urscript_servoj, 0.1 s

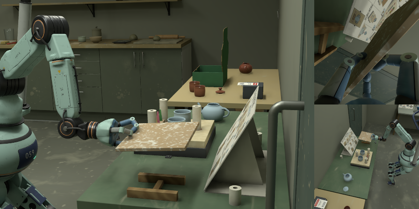R joints 28 41 118 -27 -76 10, 585 -208 918, 100 -2 -8, 8 0 100, 14, tips 0 -7 150, 16 11 108, -16 10 108. Torso joints 214. Base. Camera 977 -1531 1362, -24 94 -24, 97 24 -3
servoj([0.4844, 0.7182, 2.0516, -0.4777, -1.3351, 0.1689])
rq_move(229)
set_thumb([0.000, -0.007, 0.150])
set_index([0.016, 0.011, 0.108])
set_middle([-0.016, 0.010, 0.108])
set_torso([0.214])
set_base([0.000, 0.000, 0.0000])

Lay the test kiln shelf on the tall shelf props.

servoj([0.3989, 0.6467, 2.1395, -0.3841, -1.3555, 0.1237])
rq_move(211)
set_thumb([0.000, 0.025, 0.126])
set_index([0.017, 0.006, 0.109])
set_middle([-0.016, 0.006, 0.108])
